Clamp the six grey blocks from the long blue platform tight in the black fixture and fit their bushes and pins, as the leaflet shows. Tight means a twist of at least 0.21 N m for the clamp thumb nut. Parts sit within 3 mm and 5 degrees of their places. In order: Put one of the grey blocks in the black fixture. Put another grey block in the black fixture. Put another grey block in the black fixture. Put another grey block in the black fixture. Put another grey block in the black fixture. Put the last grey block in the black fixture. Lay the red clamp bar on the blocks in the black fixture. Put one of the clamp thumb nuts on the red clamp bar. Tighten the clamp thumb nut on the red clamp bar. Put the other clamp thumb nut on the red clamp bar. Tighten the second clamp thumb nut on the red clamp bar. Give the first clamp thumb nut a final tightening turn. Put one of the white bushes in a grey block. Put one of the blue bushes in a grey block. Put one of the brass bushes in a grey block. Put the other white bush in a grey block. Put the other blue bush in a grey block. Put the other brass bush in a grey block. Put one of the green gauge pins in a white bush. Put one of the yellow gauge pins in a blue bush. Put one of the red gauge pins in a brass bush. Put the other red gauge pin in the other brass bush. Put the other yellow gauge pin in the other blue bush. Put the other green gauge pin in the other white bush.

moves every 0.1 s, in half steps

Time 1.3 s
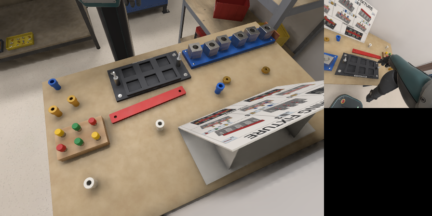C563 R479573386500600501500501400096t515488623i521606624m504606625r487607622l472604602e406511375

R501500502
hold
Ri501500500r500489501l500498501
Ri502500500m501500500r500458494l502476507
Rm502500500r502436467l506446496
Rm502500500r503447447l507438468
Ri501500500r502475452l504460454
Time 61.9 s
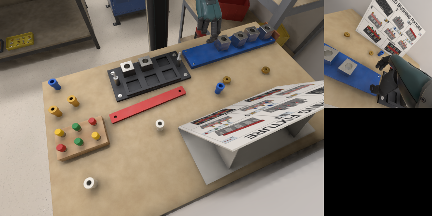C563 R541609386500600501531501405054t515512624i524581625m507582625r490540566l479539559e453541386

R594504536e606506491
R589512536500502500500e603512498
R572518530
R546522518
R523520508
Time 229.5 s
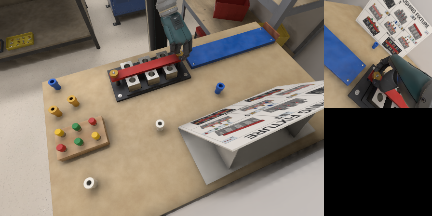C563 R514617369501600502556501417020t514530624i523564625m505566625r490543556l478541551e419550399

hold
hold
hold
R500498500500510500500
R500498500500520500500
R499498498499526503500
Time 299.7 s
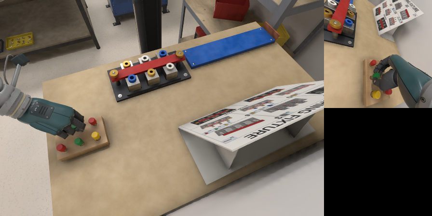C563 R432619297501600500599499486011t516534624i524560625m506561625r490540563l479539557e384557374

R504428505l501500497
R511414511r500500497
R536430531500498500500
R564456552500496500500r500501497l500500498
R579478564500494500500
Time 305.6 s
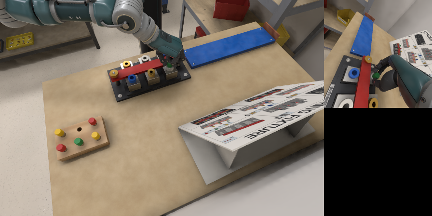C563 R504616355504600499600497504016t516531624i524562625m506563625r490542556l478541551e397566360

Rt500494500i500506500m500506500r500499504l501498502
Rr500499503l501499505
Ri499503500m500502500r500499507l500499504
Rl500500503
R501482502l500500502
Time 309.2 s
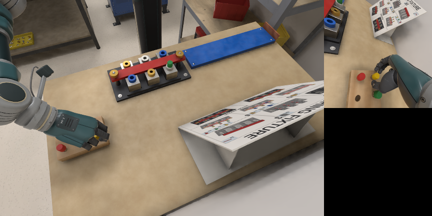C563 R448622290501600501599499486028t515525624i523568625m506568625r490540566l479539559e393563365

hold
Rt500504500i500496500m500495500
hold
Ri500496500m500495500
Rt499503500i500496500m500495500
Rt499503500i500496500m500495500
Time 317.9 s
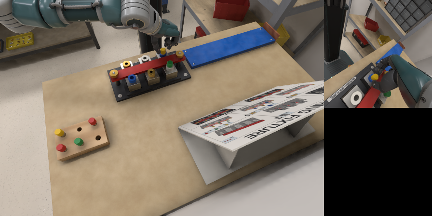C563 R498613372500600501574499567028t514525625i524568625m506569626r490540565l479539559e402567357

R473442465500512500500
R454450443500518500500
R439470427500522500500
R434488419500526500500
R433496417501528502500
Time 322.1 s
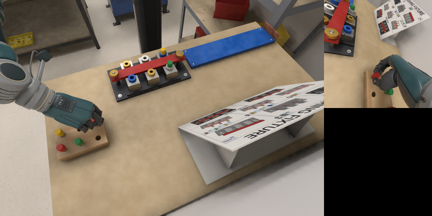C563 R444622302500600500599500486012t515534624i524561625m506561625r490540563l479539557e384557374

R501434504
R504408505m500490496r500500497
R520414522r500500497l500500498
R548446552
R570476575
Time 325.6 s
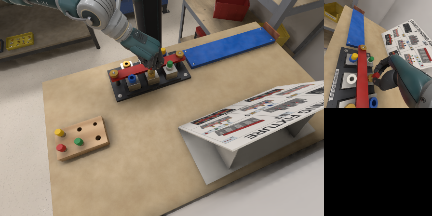C563 R487611349504600500599496486011t515534624i524560625m506561625r490543556l478542551e384557374

R501508502
R501508504
R501510504
R503510503
R503510501
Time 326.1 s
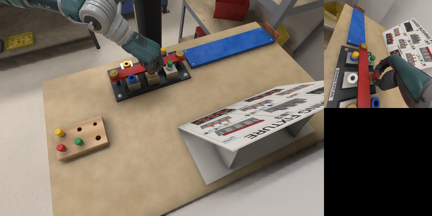C563 R487614349504600500599496486011t515534624i524560625m506561625r490543556l478542551e384557374

R501508502
R501508504
R501510504
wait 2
R501500502
hold
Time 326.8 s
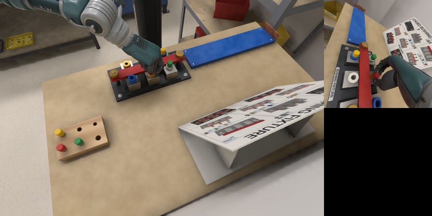C563 R487616349504600500599496486013t515533624i524561625m506561625r490543556l478542551e385558374

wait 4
Rt500509498i499495499m500495498
Rt500501500i500499500m500499500
Rt500499500i500501500m500501500
Rt500499500i500502500m500502500
Rt500498500i500502500m500502500
Rt500498500i500503500m500503500
Rt500493500i500506500m500506500r500499502l500499501
Rt500494500r500498506l501498505
Rt500496500i500503500m500503500r500498504l500498504
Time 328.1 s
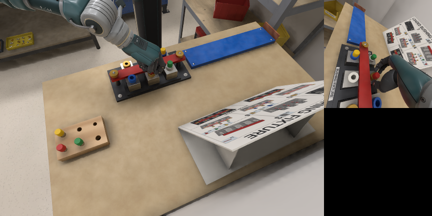C563 R487616349504600500599496486027t515526625i524568625m506568626r490541559l478540553e384558374

Rr500497505l501498504
R501488504r500498504l500499504
R501466504
R489450489
R467448459r500500502l501500502
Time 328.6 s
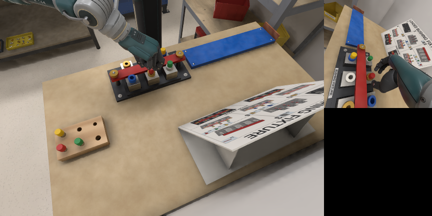C563 R485609346504600500599496486028t515525625i524568625m506568626r490539564l478539558e384556375

R448460434
R437478422r500501501
R434490419501500502500r500501501
R431496418
R433498417499500503500
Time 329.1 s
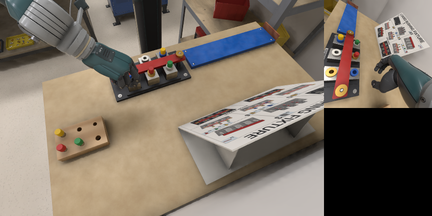C563 R468604324504600500599496486028t515525625i524568625m506568626r490540566l479539560e381553378

R433500417
R433500417499500503500
R431498418
R431500418499500503500
R433502417500500504500
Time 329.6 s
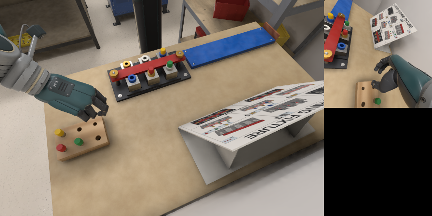C563 R451604303503600500599497487028t515525625i524568625m506568626r490540566l479539560e385556373

R437512422e533514457
R442530428e535516458
R453542445e532516462
R473546470
R489534489499500503500
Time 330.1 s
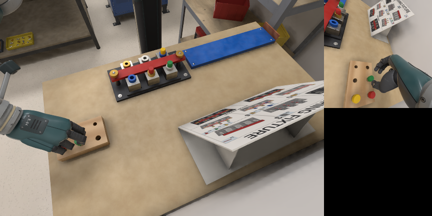C563 R437614285502600500599498487028t515525625i524568625m506568626r490540566l479539560e392560364

hold
R501502504
hold
hold
R501506504
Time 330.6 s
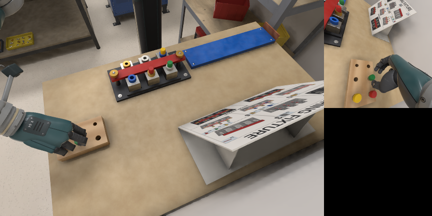C563 R437615285501600500599499487028t515525625i524568625m506568626r490540566l479539560e393561364

R501516504
R501528504
R501532504
R501522504
hold
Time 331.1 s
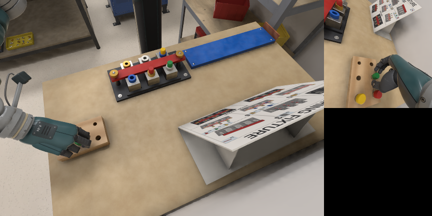C563 R437622286501600500599499487028t515525625i524568625m506568626r490540566l479539560e393563364

hold
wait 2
Rt500503500i500498500m500497500
Rt500506500i500495500m500494500
hold
Rt500505500i500495500m500494500
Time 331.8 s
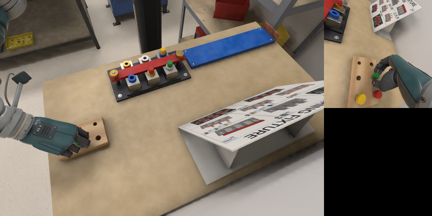C563 R437622286501600500599499487019t515530625i524564625m506563626r490540566l479539560e393563364

Rt500505500i500495500m500494500
Rt500505500i500495500m500494500
Rt500500499i500495500m500500499
Rt500506498i499499499m500497498
Rt501513496i499497498m500494497r500500498l500500498
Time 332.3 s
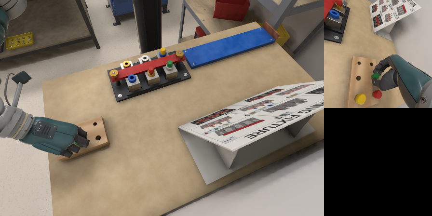C563 R437622286501600500599499487014t515531625i524559626m506561626r490540566l479539560e393563364

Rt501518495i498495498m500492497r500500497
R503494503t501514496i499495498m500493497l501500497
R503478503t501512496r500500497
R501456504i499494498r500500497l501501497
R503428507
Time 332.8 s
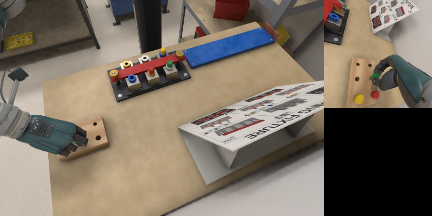C563 R437617286501600500599499487012t516533624i524560625m507560626r490540562l479539556e393561364

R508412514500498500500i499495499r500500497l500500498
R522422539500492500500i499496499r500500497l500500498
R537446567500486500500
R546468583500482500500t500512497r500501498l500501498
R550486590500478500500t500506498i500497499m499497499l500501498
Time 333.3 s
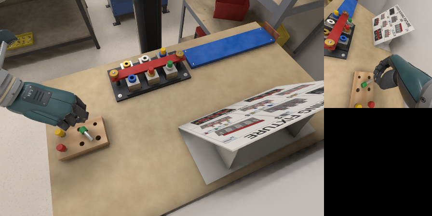C563 R442601296501600500600499494000t516543621i523556624m506554623r490540559l479540553e387556370

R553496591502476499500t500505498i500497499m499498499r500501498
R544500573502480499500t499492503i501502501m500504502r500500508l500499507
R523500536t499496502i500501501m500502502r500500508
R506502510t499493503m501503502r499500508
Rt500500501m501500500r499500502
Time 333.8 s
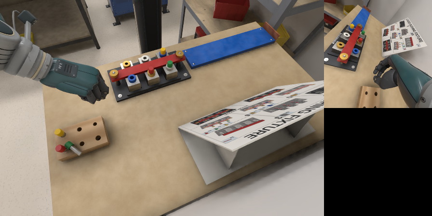C563 R452600312501600500600499509001t515540623i523557625m506556624r491540564l479539558e384555374

Rt500497502i500501501m500501501r500500501
Rt501500500i500501500m500500501
R493492492500506500500t500498500i500502500m500502500
R479484478500512500500t500493500i500506500m500506500
R462482457500528500500t499488500i501510500m500511500
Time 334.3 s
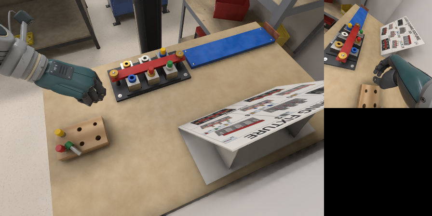C563 R450599310501600501600499505007t515537624i523559625m506558625r490540566l479539559e384554374

R445488438500548500500t500488500i500509500m500510500
R438494430498562501500i500506500
R436500431499566503500t500497500
R439510434501566502500
R445522436500568500500
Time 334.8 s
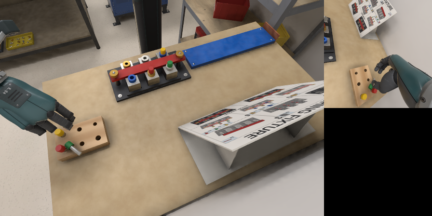C563 R435598293501600501591500458028t515525624i523568625m506568625r490540566l479539559e383554376

R454546447498566501500
R462568459498562501500
R477568475498548501500
R492554490498532501500
R500532500498516501500
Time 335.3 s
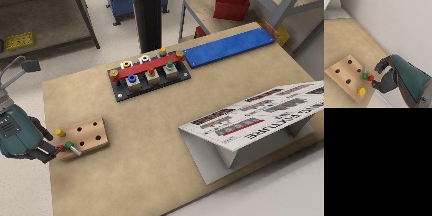C563 R425612281501600501557500418028t515525624i523568625m506568625r490540566l479539559e383555376

hold
hold
R501508504
R501518504
R501528502
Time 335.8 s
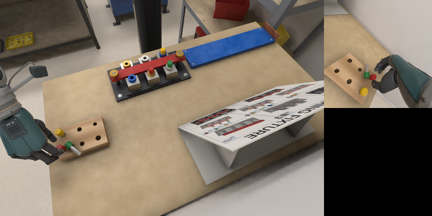C563 R425617281501600501553500415028t515525624i523568625m506568625r490540566l479539559e383556376

R501530502
R501520504
R501506504
hold
hold
Rt500505500i500496500m500496500
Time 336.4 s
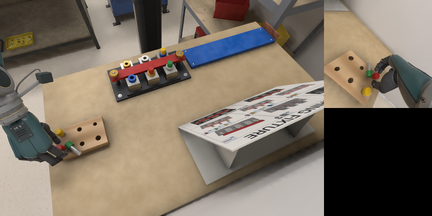C563 R425622281501600500553500415028t515525624i523568625m506568625r490540566l479539559e383557376

hold
Rt500505500i500496500m500496500
Rt500504500i500496500m500496500
Rt500503500i500496500m500496500
Rt500503500i500496500m500496500
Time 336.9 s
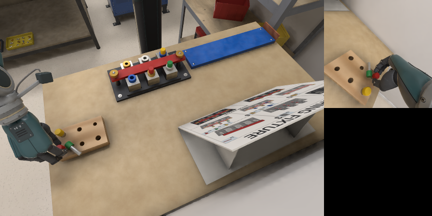C563 R425622281501600501553500415016t515531624i523562625m506562625r490540566l479539559e383557376

Rt500499500i500495500m500501500
Rt500503500i500499500m500499500
Rt501510497i499497498m500496498r500500498l500500499
Rt501514496i499496498m500494498r500500497l501500497
R503486501t501510496i499496498m500496498
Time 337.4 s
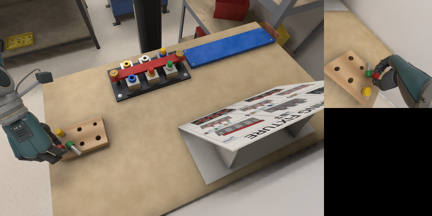C563 R425622281501600501553500415014t515532624i523561625m507561625r490540565l478539559e383557376

R503462503t501510497i499495499m499495498r500500497
R501434504r500500497l500500498
R501408504t501511497i499494498l500500498
R512410525501494502500m500494498r500500497l500500498
R532436560501482502500l500501498
